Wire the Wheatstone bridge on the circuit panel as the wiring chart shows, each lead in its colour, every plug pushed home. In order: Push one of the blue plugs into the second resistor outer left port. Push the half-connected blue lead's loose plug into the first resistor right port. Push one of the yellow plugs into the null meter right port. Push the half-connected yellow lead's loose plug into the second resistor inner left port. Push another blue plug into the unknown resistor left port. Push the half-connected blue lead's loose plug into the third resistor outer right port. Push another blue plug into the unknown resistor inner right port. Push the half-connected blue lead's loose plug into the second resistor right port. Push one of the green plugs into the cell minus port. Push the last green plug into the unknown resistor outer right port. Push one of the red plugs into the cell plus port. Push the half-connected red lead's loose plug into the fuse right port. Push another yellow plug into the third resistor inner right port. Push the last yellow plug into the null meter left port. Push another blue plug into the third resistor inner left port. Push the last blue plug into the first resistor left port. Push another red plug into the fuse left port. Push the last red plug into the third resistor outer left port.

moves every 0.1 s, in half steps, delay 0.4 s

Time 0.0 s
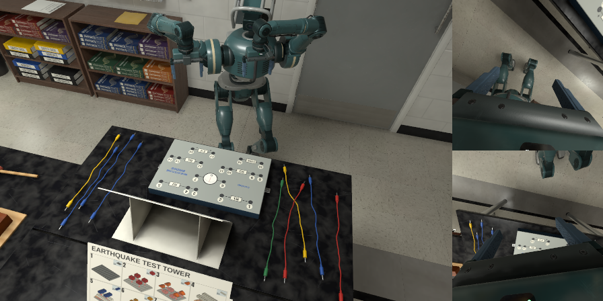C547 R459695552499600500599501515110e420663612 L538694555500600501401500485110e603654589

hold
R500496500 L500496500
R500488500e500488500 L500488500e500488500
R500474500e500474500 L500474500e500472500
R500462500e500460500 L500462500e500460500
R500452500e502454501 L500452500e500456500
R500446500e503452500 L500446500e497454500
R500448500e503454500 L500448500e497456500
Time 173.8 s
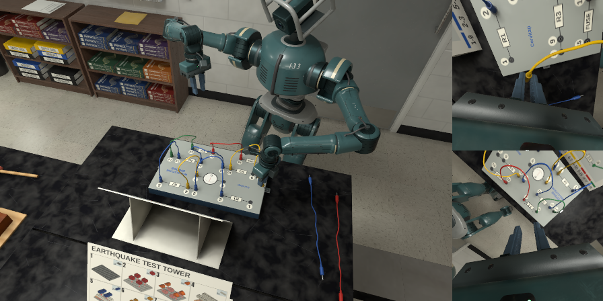C547 R474677499510599488422500437026e445650571 L531736433487598512565500576011e613675429

L419520542526474549500
L437534535517482535500
L456546525506490519500
L476548515502496507500
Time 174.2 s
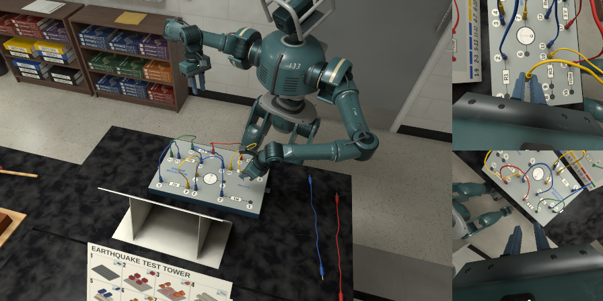C547 R474677499510599488422500437026e445650571 L512736442448580528547500588011e615687431

L490540507
L496524502
hold
L502502501
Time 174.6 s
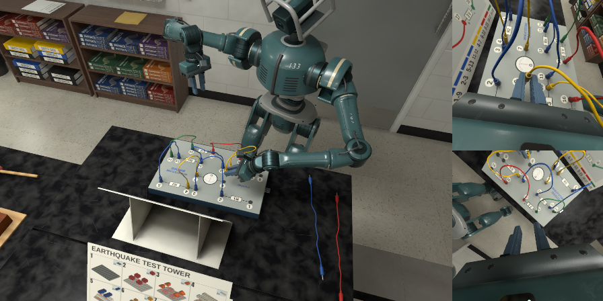C547 R474677499509599488422500437026e445650571 L500743448429564528537500593011e613696433

hold
hold
hold
L500506497
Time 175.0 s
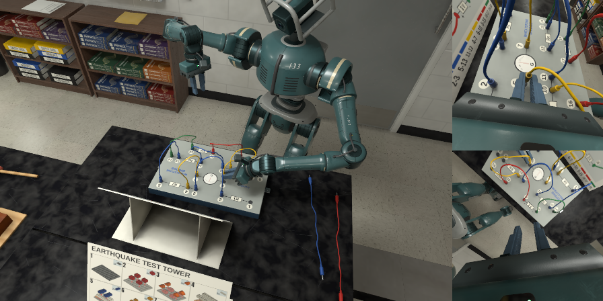C547 R474677499509599488422500437026e445650571 L499748448429564528536500593011e612698434

L499510494
L498512496
L498510499
L500510500
L500508500
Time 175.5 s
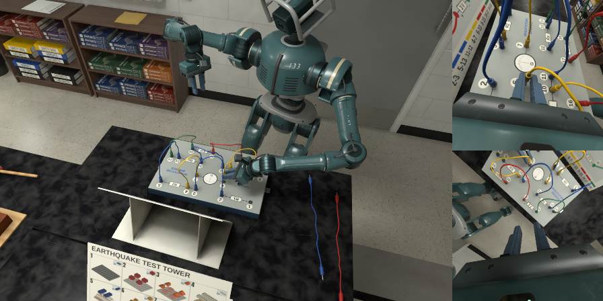C547 R474677499509599488422500437026e445650571 L500748448429564528537500593011e612699434

L500508500
hold
hold
L498504499
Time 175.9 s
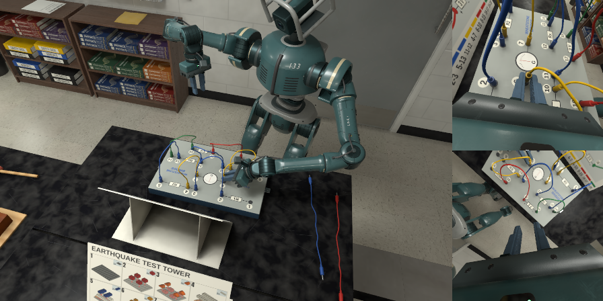C547 R474677499509599488422500437026e445650571 L499750448429564528537500593011e611700434

L500508500
hold
hold
hold
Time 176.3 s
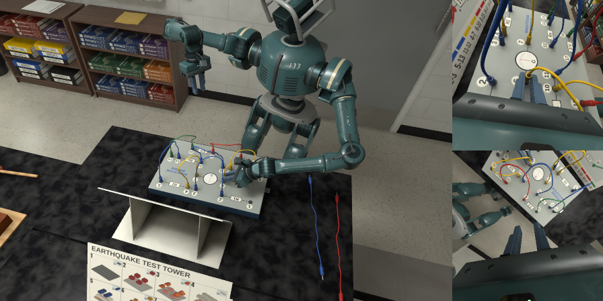C547 R474677499509599488422500437026e445650571 L500751448429564529537499593011e611700434

L498512499
L500520497
L500524497
L500522497
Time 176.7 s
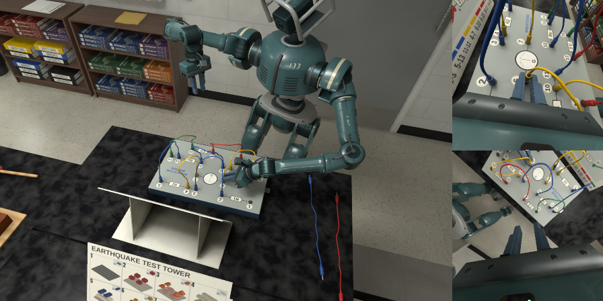C547 R474677499509599488422500437026e445650571 L500751448429564528537500593011e611700435

L498524499
L498526499
hold
hold
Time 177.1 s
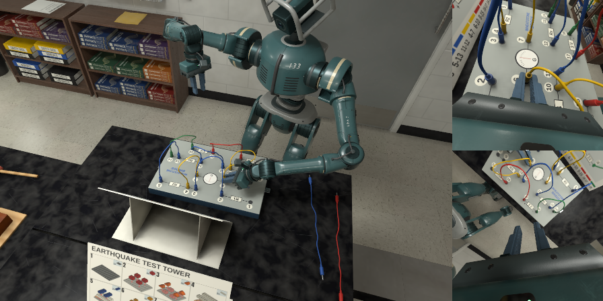C547 R474677499509599488422500437026e445650571 L500753448428563529537500593011e611702435

hold
L501508498
L501500498e498486493
L501498498
hold
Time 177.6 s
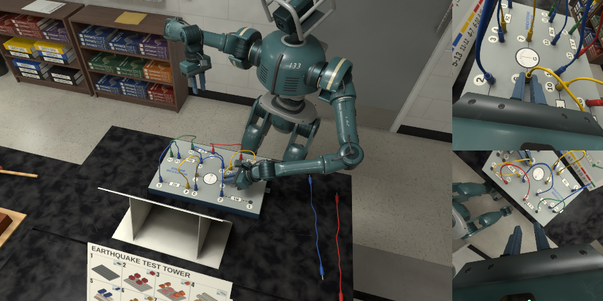C547 R474677499509599488422500437026e445650571 L500754448428563529537500593011e611702436

hold
hold
L501498498500500500510
hold
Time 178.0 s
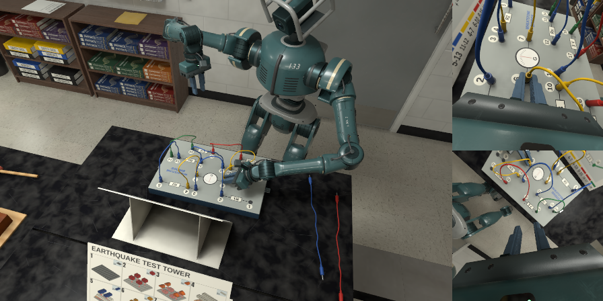C547 R473677499510599488422500437026e445650571 L500754448429564529537499593011e611701435

hold
L499500502
L503496500
L523480492
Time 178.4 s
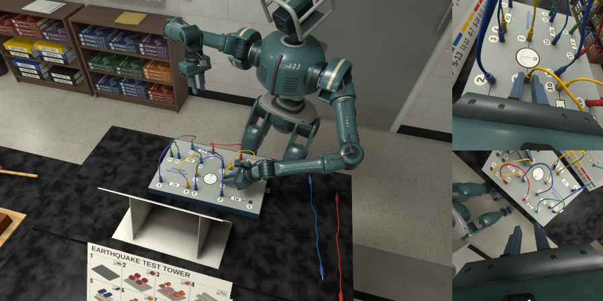C547 R474677499509599488422500437026e445650571 L500754448429564528537499593021e611701435

L549462481498502499500
L567454470493520492500
L572454467491542486500
L565464466487560480500
L553476465484568478504
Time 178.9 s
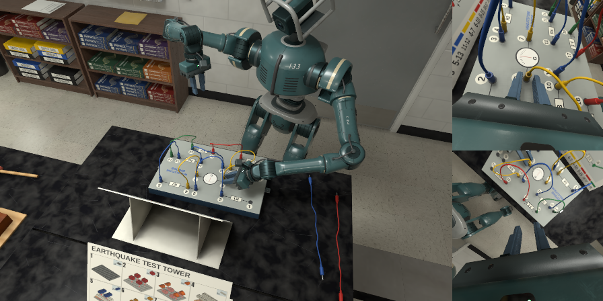C547 R474677499510599488422500437026e445650571 L503751447429564528537499593021e616698434

L546486462480572480500
L543490459479572482500
L542494457476574485500
L538496456474572488500
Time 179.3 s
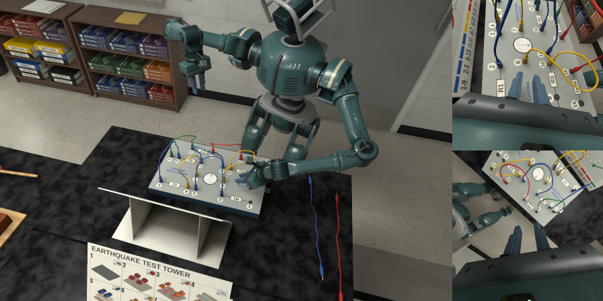C547 R474677499509599488422500437026e445650571 L517743440448574543564501577023e617692432

L539498454473572492500
L539496454471572496500
L542498454471572498500
L542498454470570503500
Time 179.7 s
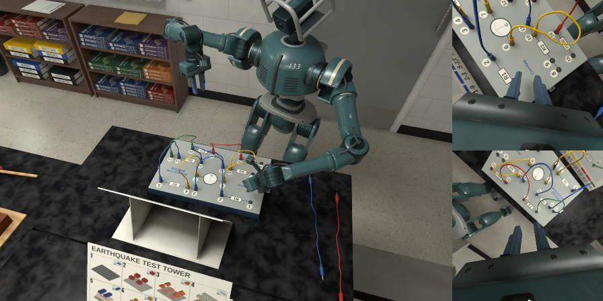C547 R474677499509599488422500437026e445650571 L526741431481585549594500535025e605686431

L542500457472570507500
L545500459473572510500
L547498463476572512500
L549498467478570516500
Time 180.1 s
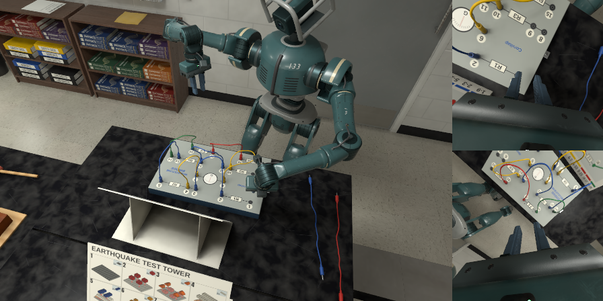C547 R474677499509599488422500437026e445650571 L535740422505594534599500484025e601681430

L554500475480570520500
L558500486482570521500
L557500500486570522500
L558500513489570524500
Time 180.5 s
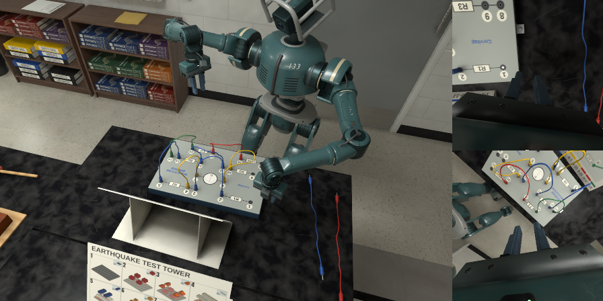C547 R474677499510599488422500437026e445650571 L544740414509599512577500437025e612678429

L555502523492570527500
L551500528497570528500
L548502536500572527500
L546502539502570527500
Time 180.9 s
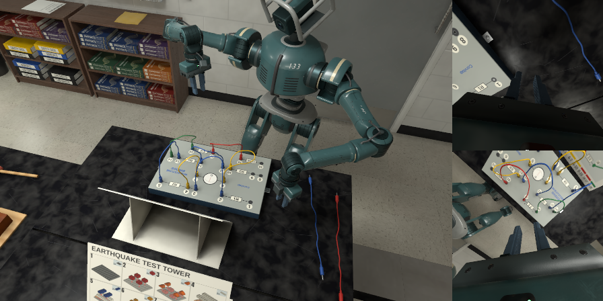C547 R474677499510599488422500437026e445650571 L556740412496600498536500407025e633678432

L543502542505570526500
L543502542511572526500
L541504543515572524500
L541506543516572522500
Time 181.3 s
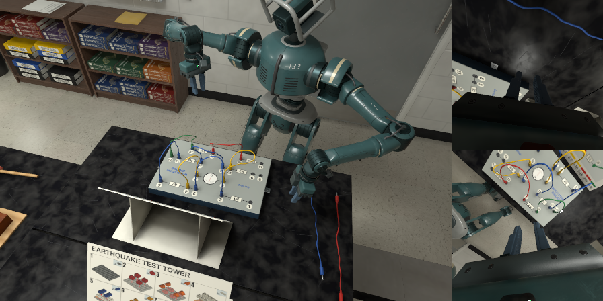C547 R474677499510599488422500437026e445650571 L567740418476597503486500401025e652678441

L541506545517572520500e505498504
L541506545520572517500
L542508541522572514500
L545514541524570511500
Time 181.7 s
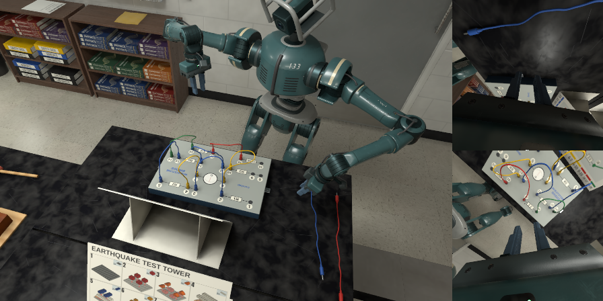C547 R474677499510599488422500437026e445650571 L576741427466590527439501421025e660678446

L552522541527570508500
L556532542525566504500
L550550540516544502500
L539564534507522500500
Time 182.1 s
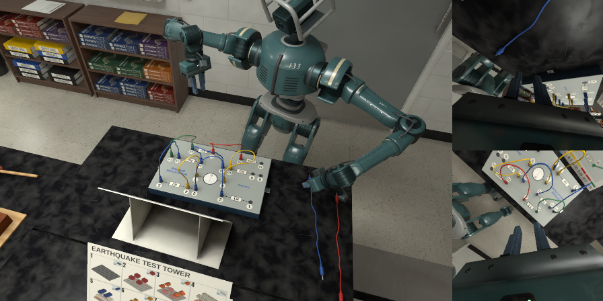C547 R474677499509599488422500437026e445650571 L585742437477580555408500461025e657679444

L523546520503508500500
L507516508
L500502500
hold
